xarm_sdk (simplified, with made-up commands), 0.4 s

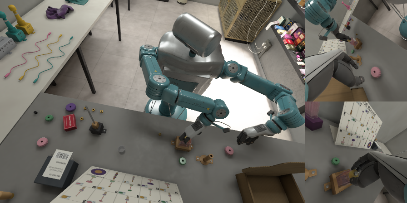R 537 50 104, 0 0 -100, 60 -80 0, 20, tips 11 28 124, 24 63 125, 6 65 125. L 513 329 127, 30 7 -95, -17 99 2, 17, tips 15 -24 124, 15 -69 125, 7 -43 74. Base. Camera 840 -156 806, -57 0 -82, -16 98 10
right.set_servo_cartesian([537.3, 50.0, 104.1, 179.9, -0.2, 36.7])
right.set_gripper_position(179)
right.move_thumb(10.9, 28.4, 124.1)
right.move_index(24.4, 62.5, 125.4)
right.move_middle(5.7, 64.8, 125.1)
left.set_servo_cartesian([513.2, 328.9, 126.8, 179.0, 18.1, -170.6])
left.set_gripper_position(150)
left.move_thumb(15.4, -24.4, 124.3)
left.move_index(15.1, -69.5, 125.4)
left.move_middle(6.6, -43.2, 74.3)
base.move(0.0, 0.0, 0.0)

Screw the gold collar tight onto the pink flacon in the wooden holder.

right.set_servo_cartesian([530.2, 47.2, 135.4, 179.9, -0.7, 35.9])
right.set_gripper_position(261)
right.move_thumb(12.9, 22.3, 124.1)
right.move_index(23.9, 70.2, 125.4)
right.move_middle(5.8, 71.5, 125.0)
left.set_servo_cartesian([512.9, 328.8, 127.1, 179.0, 18.1, -170.5])
left.set_gripper_position(153)
left.move_thumb(15.7, -24.4, 124.3)
left.move_index(15.5, -69.3, 125.2)
left.move_middle(6.6, -43.3, 74.1)
base.move(0.1, 0.0, 0.0)
